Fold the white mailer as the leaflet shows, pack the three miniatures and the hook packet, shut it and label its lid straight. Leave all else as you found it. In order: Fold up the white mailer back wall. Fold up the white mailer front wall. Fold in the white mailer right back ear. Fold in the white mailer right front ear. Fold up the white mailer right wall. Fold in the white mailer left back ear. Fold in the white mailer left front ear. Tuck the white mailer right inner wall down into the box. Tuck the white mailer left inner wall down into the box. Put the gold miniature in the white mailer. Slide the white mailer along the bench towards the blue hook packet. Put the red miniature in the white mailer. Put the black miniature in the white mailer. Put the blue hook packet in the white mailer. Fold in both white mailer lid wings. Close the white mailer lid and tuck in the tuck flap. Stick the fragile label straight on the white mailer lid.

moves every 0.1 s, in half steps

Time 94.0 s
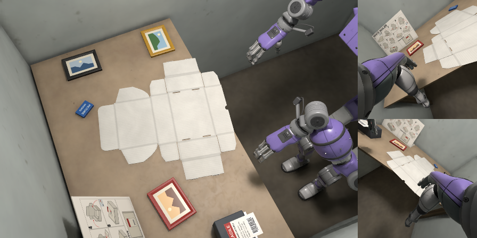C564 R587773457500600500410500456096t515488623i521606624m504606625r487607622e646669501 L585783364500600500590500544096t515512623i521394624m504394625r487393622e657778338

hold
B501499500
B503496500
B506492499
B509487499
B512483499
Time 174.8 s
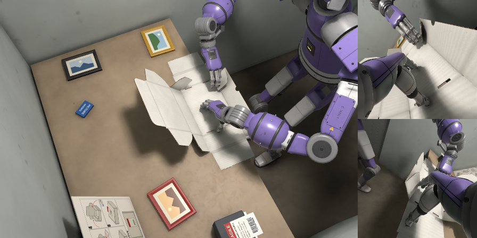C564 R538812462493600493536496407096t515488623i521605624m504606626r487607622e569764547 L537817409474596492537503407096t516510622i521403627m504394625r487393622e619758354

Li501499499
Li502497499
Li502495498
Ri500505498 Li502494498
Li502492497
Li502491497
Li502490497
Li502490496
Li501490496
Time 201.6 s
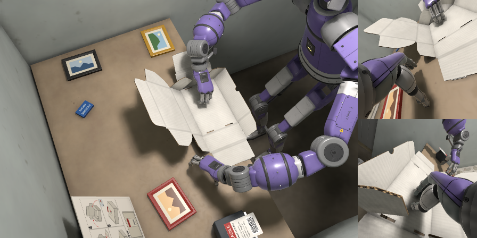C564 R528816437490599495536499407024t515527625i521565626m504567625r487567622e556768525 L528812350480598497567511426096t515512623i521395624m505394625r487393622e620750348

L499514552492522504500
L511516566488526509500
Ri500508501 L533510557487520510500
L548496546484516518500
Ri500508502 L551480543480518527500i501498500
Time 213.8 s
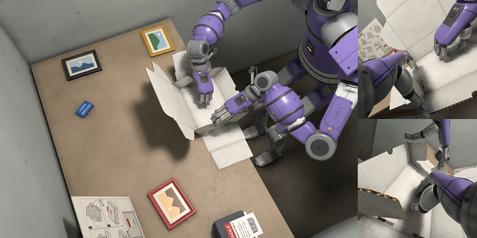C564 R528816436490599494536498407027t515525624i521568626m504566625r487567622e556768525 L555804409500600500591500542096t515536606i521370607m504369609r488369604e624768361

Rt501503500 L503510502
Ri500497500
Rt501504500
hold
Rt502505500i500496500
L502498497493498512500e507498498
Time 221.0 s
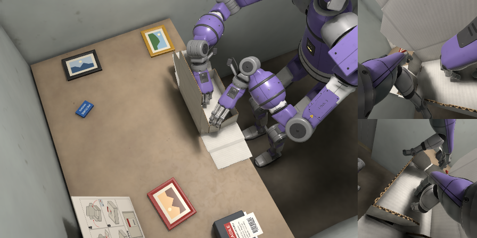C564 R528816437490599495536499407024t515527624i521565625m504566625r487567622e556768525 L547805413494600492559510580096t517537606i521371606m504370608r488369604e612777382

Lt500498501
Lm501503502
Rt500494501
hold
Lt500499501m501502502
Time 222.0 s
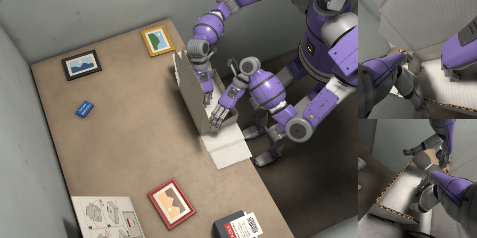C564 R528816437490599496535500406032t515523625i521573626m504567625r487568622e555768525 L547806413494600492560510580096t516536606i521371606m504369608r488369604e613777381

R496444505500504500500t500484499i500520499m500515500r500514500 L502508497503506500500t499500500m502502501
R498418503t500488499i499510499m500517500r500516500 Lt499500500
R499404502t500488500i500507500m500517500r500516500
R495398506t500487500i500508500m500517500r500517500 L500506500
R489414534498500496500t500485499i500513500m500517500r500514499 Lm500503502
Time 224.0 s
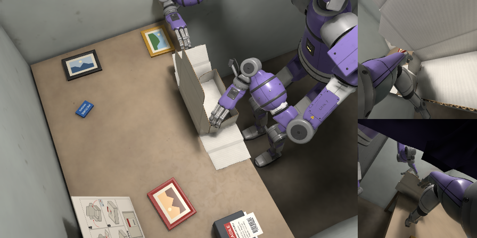C564 R508801493521580444529440425096t515487623i521605625m504606626r487607621e556758541 L547806413493600493562510578096t515537606i521371606m503369608r488369604e614777380

R521494446518498506500e520496527
R522464447524500508500
R523454445527500510500 Lm500505503
R524452441527500510500
R525460439527500510500
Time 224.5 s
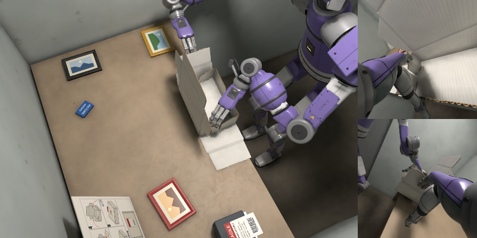C564 R514791479514593465534462414096t515487623i521605625m504604626r487607621e560754549 L547806413494600493562509578096t514537606i521371606m503371609r488369604e614777380

R525466436524500511500m500502499 Lt502499500
R515480459515500506500m500502499 Lm501498499
R506492485 Lt501500501m501496498
Lt500501500
Lm500498499
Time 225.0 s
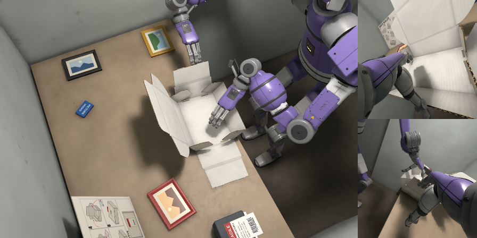C564 R516788472510596474535472411096t515487623i521605625m504607625r487607621e558752548 L547806413494600494562509578096t515536606i521371606m504370609r488369604e614777380

Lm500499499
hold
hold
L502498501
hold
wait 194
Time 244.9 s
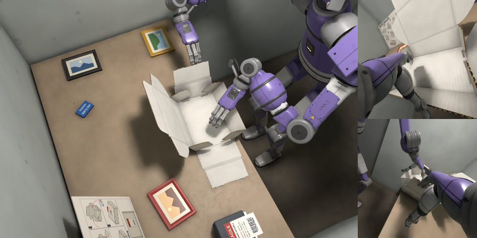C564 R516788472511596474535472411096t515487623i521605625m504607625r487607621e558752548 L547806413494600494562508578096t515537606i521371606m504370608r488369604e614777380

R501502516 L502464497498510499500t500497503i500502503m500503503r500503503e512510514
R503506530 L506430492498522499500t500491508i500508508m500508508r500509507e533532542
R511510536500502503500 L502444481496534499500t500488510i500511510m500512510r500512510e538522513
R522514534501504506500 L496474472494548498500t500490508i500513510m500513510r500512509
R537518530501508508500 L491486466493556500500t500493504i500514509m500514508r500512508
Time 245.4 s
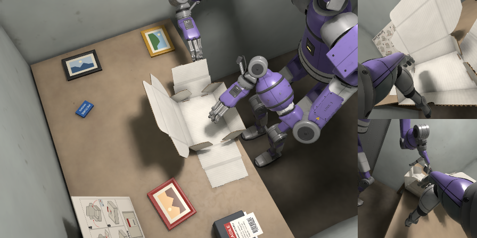C564 R518790478509596474535473410096t515487623i521605625m504607625r487607621e562749555 L547796410494600493577509564096t515527615i521379615m504379617r488379613e620780380

R553522527503512510500 L491492466493556500500t500495503i500515508m500514507r500513507
R561520525503512512500 L491494468494554498500t500496502i500515506m500513504r500512505
R561520525503512512500e540414557 L490494470496556499500t500496502i500513503m500512502r500511502
R553518519501510508500e532428541 L491494471497548500500t500494503i500509501m500511500r500510501
R546518515501508508500e541470528 L493496475498542499500t500492504i500509500m500512500r500512500
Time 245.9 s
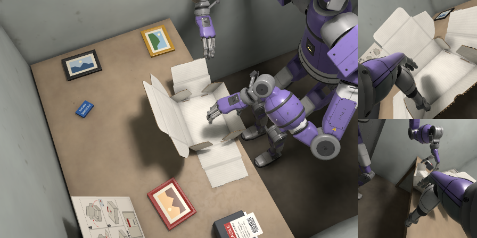C564 R532795486496597477528479406096t515487623i521605625m504607625r487607621e574732569 L545793401491599490598511516096t515518620i521402626m504400625r488398621e629771362

R546518515501508508500e562512521 L492498477497540498500t500490504i500511500m500512500r500513500
R554520521501510508500 L492494474496546499500t500488503i500511500m500512500r500512500
R558522519503512510500 L493494470496552499500t500490501i500511500m500512500r499512500
R556524499503510510500 L492496467496554499500t500491500i500511500m500512500r499512500
R546522475501508508500 L488494466496556499500t500489500i500512500m500511500r500512500
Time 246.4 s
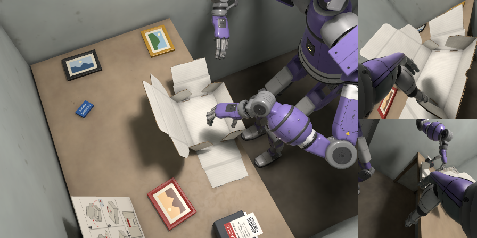C564 R547801489484596479520482404096t515487623i521605625m504607625r487607621e594736574 L542792393488599491594509467065t515501624i521421626m504422625r487420622e633758350

R538522456 L488494466494556498500t500488500i500505500m500505500r500505500
R531520445500502503500 L489494467494556498500t500488500i500504500m500503500r500504500
R529518441500502503500 L489496467494556498500t500488500
R529518441 L488496466496556499500t500488500
R527518440500500503500 L488500466494556501500t500495499i500504499m500502499
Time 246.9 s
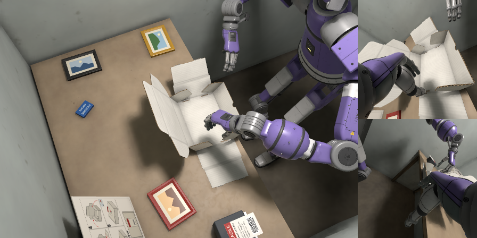C564 R555806476480596480517484403096t515487623i521605625m504607625r487607621e589743571 L539791385485598492568504426041t515485625i521428626m504428625r487428622e629748344

R527518440499502504500 L485508469492552504500t501484497i500511498m500506499
R526518442 L482522477490540507500t500499500i500500499m500500501
R529518441499502502500 L480532483489526512500t500491499i500502500m500501500
R527516440500502503500 L481538488490514517500t499504501i500494501m500497500
R527516440e534570441 L482542491491508518500i500496501m500498500
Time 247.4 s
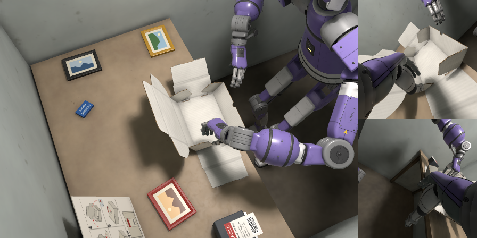C564 R563812458477595481516484402096t515487623i521605625m504607625r487607621e597765558 L534797378473596490535501406026t515473623i521433625m504431625r487428622e624750346

R523514439499500502500 L483538492495504514500
R521510438499500502500 L483532492496502509500
R516506435 L484528495495502506500
R513504435 L485524496
R512504434 L486522495
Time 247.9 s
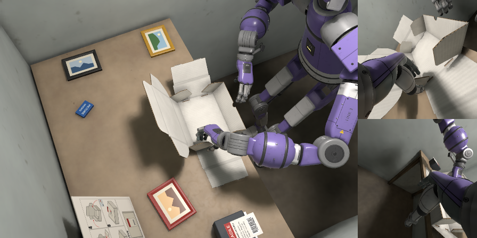C564 R568814441476595481516484402096t515487623i521605625m504607625r487607621e602780540 L529805376465593488532500405033t515477624i521429625m504429625r487428622e623754349

R511504441 L488520496
R508500466 L492510497
R503500490
hold
hold
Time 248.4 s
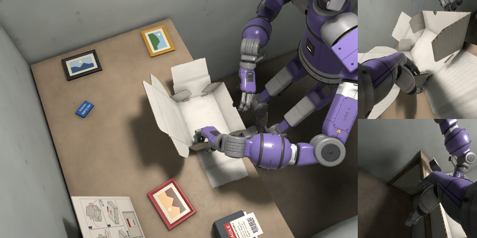C564 R569815432476595481516484402096t515487623i521605625m504607625r487607621e603784532 L527808376465593488532500405033t515477624i521429625m504429625r487428622e621755351

hold
hold
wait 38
Lt500498500i500503500m500503500r500503500
Lt500496500i500505500m500505500r500505500
Lt500496500i500506500m500505500r500505500
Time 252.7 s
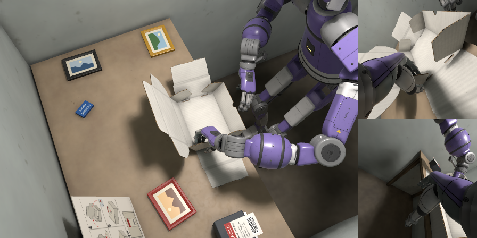C564 R569815433476595481516484403096t515487623i521605625m504607625r487607621e603784532 L527808376465593488533500405027t515475624i521433626m504432625r487432622e621755350

Lt500496500i500506500m500505500r500505500
Lt500497500i500506500m500505500r500505500
Lt500497500i500506500m500505500r500505500
Lt500497500i500506500m500505500r500505500
Lt500497500i500506500m500505500r500505500
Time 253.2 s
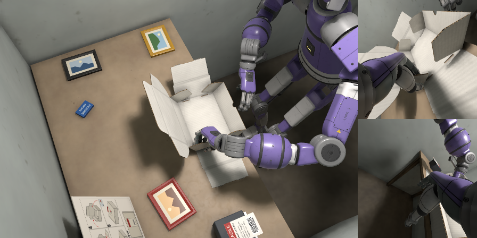C564 R569815433476595481516484403096t515487623i521605625m504607625r487607621e603784532 L527808376465593488533500405014t515470624i521442626m504440625r487439622e621755350

Lt500496500i500506500m500505500r500505500
Lt500496500i500506500m500505500r500505500
Lt500496501i500505500m500505500r500505500
Lt500496500m500505500r500505500
Lt500495500m500504500r500504500
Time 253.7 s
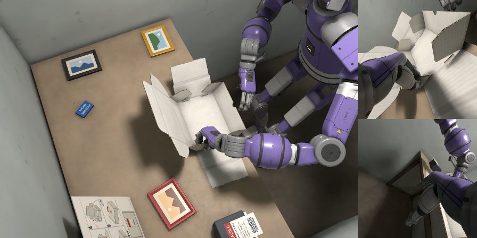C564 R569815433476595481516484403096t515487623i521605625m504607625r487607621e603784532 L527808376465593488533500405002t515465625i521449626m504447626r487446622e621755350

Lt500493498i499505498m500502499r501502499
Lt502480493i499512495m500505497r501504498
Lt504469485i498518491m501508494r501505498
Lt504466483i497520490m501510495r501505498
Li497521490
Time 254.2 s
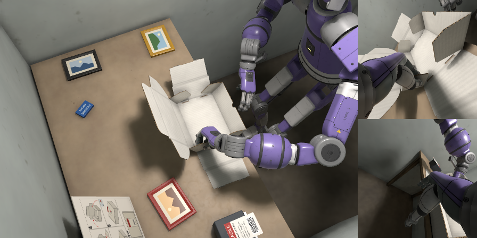C564 R569815433476595481516484403096t515487623i521605625m504607625r487607621e603784532 L527808376465593488532500405000t515462624i522450625m504449625r488448621e621755350

Lm500509495
Li497522489
hold
hold
hold
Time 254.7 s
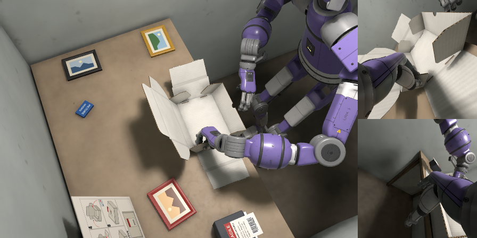C564 R569815433476595481516484403096t515487623i521605625m504607625r487607621e603784532 L527808376465593488533500405000t515462624i521451625m503450625r488449621e621755350

R490496497 L506504505499500504500
R480492493 L511508508498500509500
R479488492 L514510511495500514500
R479486492e486506485 L514510508494500518500
R480486493 L512512507494500518500
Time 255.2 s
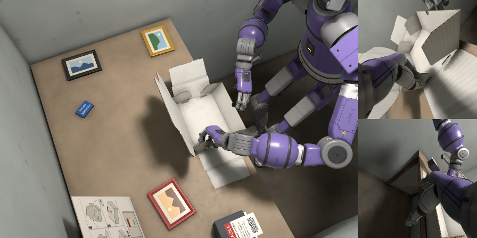C564 R564812431476595481516484403096t515487623i521605625m504607625r488607621e599785530 L529810377454587484533500406000t515462624i521451625m503450624r488450621e627757350

R479486492 L510512507494500518500t504467483m502508496r500501500
R478486493 L508510506493500520500
R478488493 L508510506493500520500
R478490493 L508510506494500518500
R479492492 L506508505495502516500
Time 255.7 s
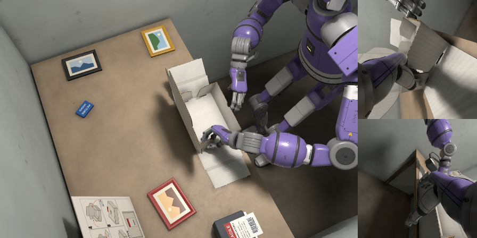C564 R559809429476595481516484403096t515487623i521605625m504607625r488606622e593786526 L531811378440578479533500406000t515462624i521450626m505450625r488450621e636759350

R486496495 L503506502497502510500
Rr499501500
hold
hold
Rr499502500
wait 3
Rr498502499
Li497523488m500507496
hold
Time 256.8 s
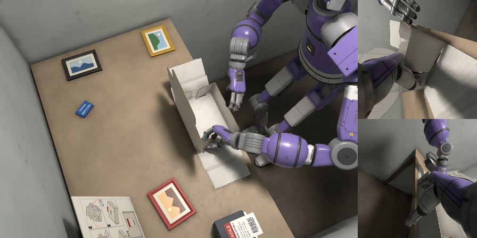C564 R557808429476595480516484403096t515487623i521605625m504607625r487607622e592786526 L531812379437574479532500405000t516462624i521450626m505450625r488450621e637760350

hold
hold
Rr499501499
hold
hold
hold
hold
hold
hold
hold
hold
Rr500502500
hold
hold
Rr499501500
hold
hold
hold
hold
Rr499500500
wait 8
Lt504468484i496524487m500506497
hold
hold
hold
hold
hold
Rr499501499
hold
hold
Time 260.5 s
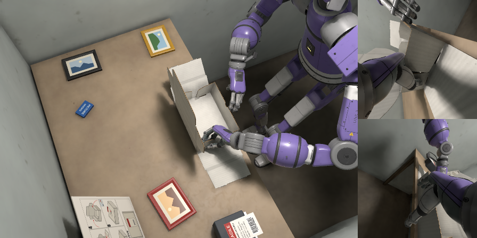C564 R557808429476595480516484403096t515487623i521605625m504607625r487607621e592786526 L531812379437574479532500405000t516462624i522450626m505450625r488450621e637760350

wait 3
Rr500501500
hold
hold
Rr499501500
R501500496
R506502482500498500500
R511502471500496500500r499501500
R511502468500494500500 L502502501
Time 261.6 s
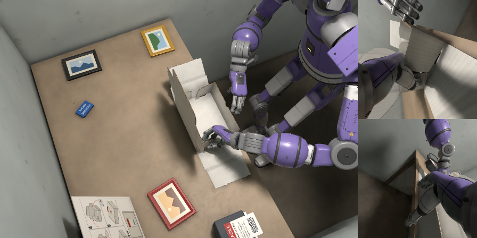C564 R559809424476595480518484403096t515487623i521605625m504607625r487607622e592787523 L531812379437574479532500405000t516462624i522450626m505450625r488450621e637760350

R508500469500494500500
R502500477
R499498484
R497498488
R494498488 L500502500499500502500
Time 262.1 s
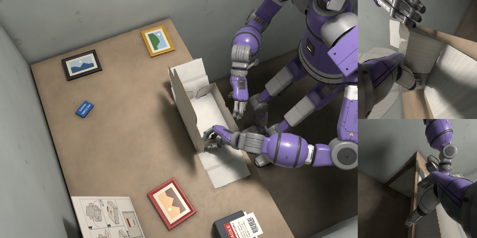C564 R559808419477595479520484403096t515487623i521605625m504607625r488606622e590788517 L531812379436574479532500405000t516462624i522450626m505450625r488450621e638760350

Rr499502499 L502502501496500505500
L502502501497500508500
Rr498503499 L502504501496500509500
L503504500496500509500
Rr498503500 L502502501496500509500t503468484i496525487r499500500
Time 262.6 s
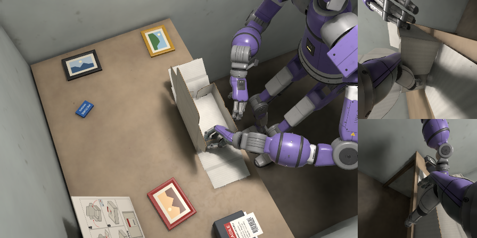C564 R559808419477595479520484403096t515487623i521605625m504607625r488606622e590788516 L531813379431568476533500405000t516462624i522450626m505450625r488450621e640761350

L502502501496500509500
L502502501498500506500
Rr498503499
hold
L500500500499500502500
hold
Rr498503499
hold
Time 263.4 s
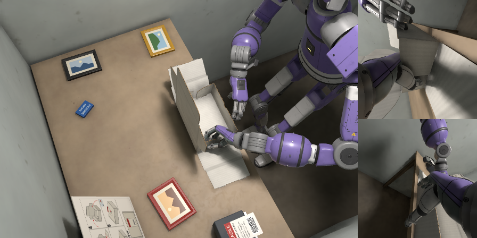C564 R559808419477595480520484403096t515487623i521605625m504607625r488607622e589788516 L531813379429565475533499406000t516462624i521450626m505450625r487449621e641761351

hold
hold
Rr498502498
hold
Rr498502499
L502500501
hold
hold
hold
Rr498502500
Lt502469484i496526486r501502500
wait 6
Lt502469485r500503499
hold
hold
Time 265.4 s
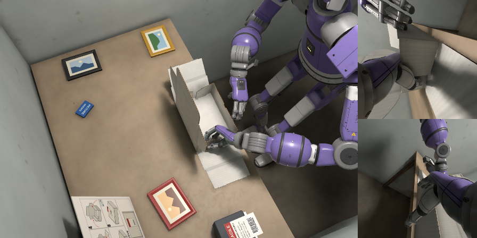C564 R559808419477595479520484403096t515487623i521605625m504607625r488607622e589788516 L531813379428565475533499406000t516462624i522450626m505450625r487450622e641761351

hold
hold
hold
hold
hold
hold
hold
hold
Rr499501500
hold
hold
hold
hold
Rr498502499
hold
hold
hold
hold
Lm500505497r501504498
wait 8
Rr498502500
hold
hold
hold
hold
hold
hold
hold
Rr498501499
hold
hold
hold
Rr499502500
hold
hold
hold
hold
hold
hold
hold
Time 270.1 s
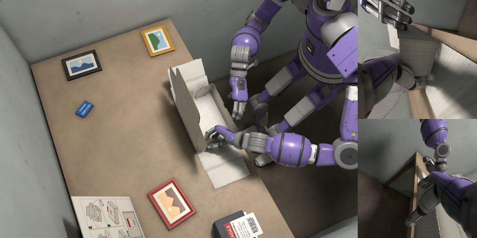C564 R559808419477595480520484403096t515487623i521605625m504607625r488607622e589788516 L531813379428565475533499406000t515462624i521450625m504450625r488451622e641761351

Rr499503499 Lt501470485i496526486m500504498
hold
hold
hold
hold
hold
hold
hold
Rr498502499
hold
hold
Rr499501500
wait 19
R497500498
R492500497
L500500500498500503500
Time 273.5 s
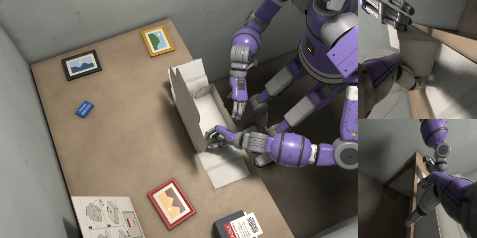C564 R558808418477595479520484403096t515487623i521605625m504607625r488607622e589788516 L531813379428565475533499406000t515462624i521450625m504450625r488451622e641761351

Rr498501500 L502500501498500506500t501470486i496527485
R500500500 L502502501498500506500
L502502501498500506500
hold
hold
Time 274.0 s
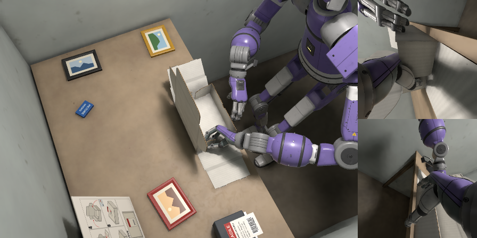C564 R558808418477595480520484403096t515487623i521605625m504607625r488606622e589788516 L531813379426562474533500406000t515462624i521451625m504450625r488451622e642762351

hold
Rr498502499
hold
hold
hold
Rr498503500
hold
Rr498503499
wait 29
L502502501496500505500
L502502501497500508500
L502504501497502508500
